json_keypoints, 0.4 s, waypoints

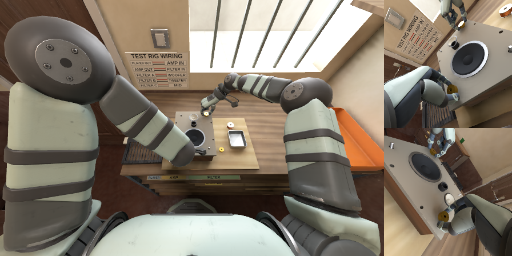R 575 -79 125, 1 0 -100, -15 99 0, 12, tips 12 23 104, 13 59 105, 6 38 52, -8 36 46. L 380 54 126, -1 1 -100, -98 -21 1, 13, tips 13 -22 104, 12 -58 105, 5 -38 53, -8 -36 47. Base. Head 0 55. Camera 127 -2 637, 57 0 -82, 0 -100 0
{"right": {"points": [574.4, -79.3, 244.9, 577.7, -94.8, 124.9, 572.7, -62.7, 125.0], "thumb": [12.0, 23.5, 104.2], "index": [12.8, 59.2, 105.5], "middle": [5.6, 37.9, 52.4], "ring": [-8.3, 35.9, 46.5]}, "left": {"points": [380.8, 52.7, 246.0, 363.5, 50.2, 126.2, 395.6, 56.9, 125.9], "thumb": [12.8, -22.4, 104.3], "index": [12.3, -57.7, 104.6], "middle": [5.5, -37.9, 52.6], "ring": [-8.3, -35.8, 47.1]}, "base": [0.0, 0.0, 0.000], "head": [0.001, 0.960]}

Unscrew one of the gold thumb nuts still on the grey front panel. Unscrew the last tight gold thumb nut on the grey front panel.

{"right": {"points": [575.0, -78.0, 245.2, 566.9, -93.2, 125.2, 584.0, -62.8, 125.2], "thumb": [13.0, 22.0, 104.2], "index": [12.8, 60.2, 105.5], "middle": [5.6, 37.4, 53.1], "ring": [-8.3, 35.4, 46.8]}, "left": {"points": [380.5, 54.5, 244.7, 363.6, 63.2, 124.8, 395.5, 47.7, 124.5], "thumb": [12.8, -20.8, 104.3], "index": [12.4, -58.2, 104.9], "middle": [5.5, -37.4, 52.9], "ring": [-8.3, -35.3, 47.5]}}
